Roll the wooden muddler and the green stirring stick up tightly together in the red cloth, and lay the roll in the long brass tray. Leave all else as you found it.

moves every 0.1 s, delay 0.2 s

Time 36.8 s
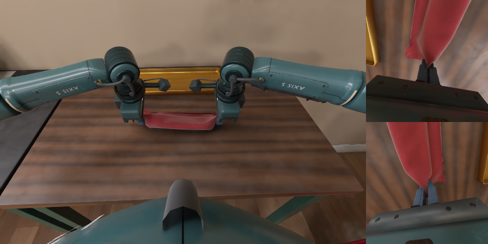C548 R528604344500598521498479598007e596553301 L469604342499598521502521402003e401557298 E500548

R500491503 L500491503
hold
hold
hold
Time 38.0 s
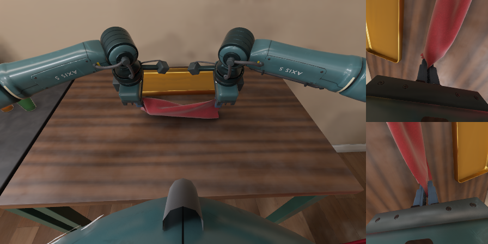C548 R527598356500595532498468595007e594549303 L468597354498595532502532405003e402553300 E500548

R495502553512500500500 L493502553513500500500
R495503552513499500500 L494503552513500500500
R495504546511499500500 L494505546511500501500
R497507540508500501500 L495507540509500501500
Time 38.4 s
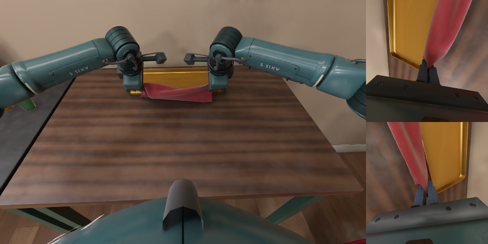C548 R524598379499588547498453588007e586550307 L465598377498588548502548412003e407554302 E500548

R498511533505500501500 L497510533
R499514528 L498513527
R500515525 L498516525
R500516524 L498517524
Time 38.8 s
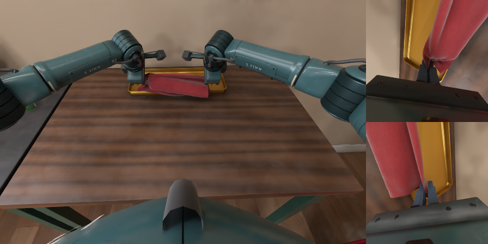C548 R523602395498583556498444583007e576553309 L464602393498583556502556417003e414555305 E500548

R499514520 L499515520
R499510515 L500511515
R500505509 L500506508
R500502503
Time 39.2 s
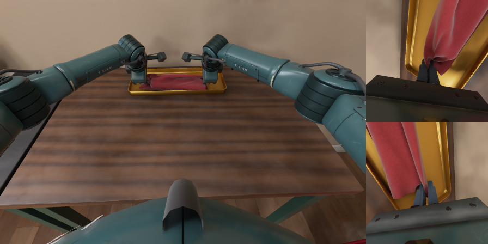C548 R523609404498583555498444583007e565555311 L463608402498583556502556417003e423557308 E500548

hold
hold
hold
hold
hold
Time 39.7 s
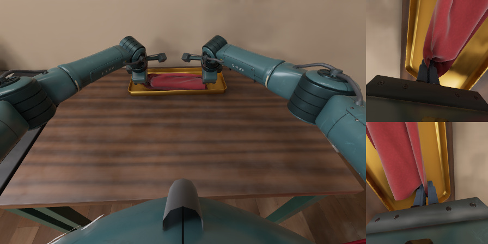C548 R523609406498583556498444583007e562556311 L463609404498583556502556417003e426558308 E500548

R501500500500500500533 L499499500500500500537
R502499501 L498498501
R502499501 L498497501
R502499500 L499497500
R503494499 L498492500
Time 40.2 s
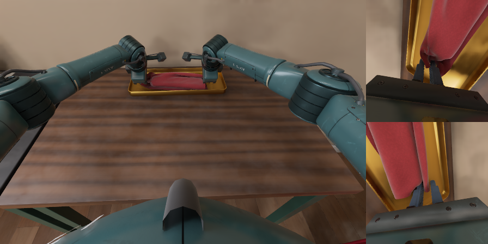C548 R523608406498583556498444583027e563555311 L463608404498583556502556417023e425558309 E500548

R504488499 L497486500
R505476499 L495476498
R507469495499500500500 L493469495499500500500
R512472485494500499500 L489471485494500499500
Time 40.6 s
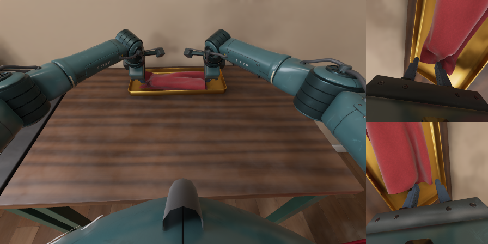C548 R525602405498583556498444583040e566552311 L461602403498583556502556417040e423555308 E500548

R516478475488500499500 L486478474488500499500
R519482467484501500500 L483483466484500499500
R521485462483501500500 L482484461483500499500
R521485461483500500500 L481486459482500499500
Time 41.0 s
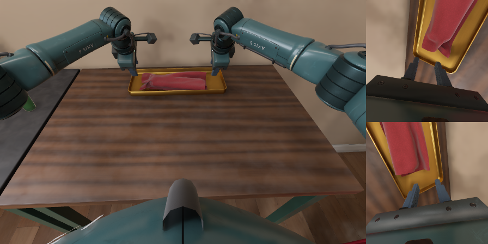C548 R531592396499590543498457590040e574546310 L455591394498590543502543410040e415549307 E500548

R520486462483500499500 L482486461483500499500
R516489470486500499500 L486489470486500499500
R511493480490500500500 L491493480491500500500
R505497490 L496497490495500500500
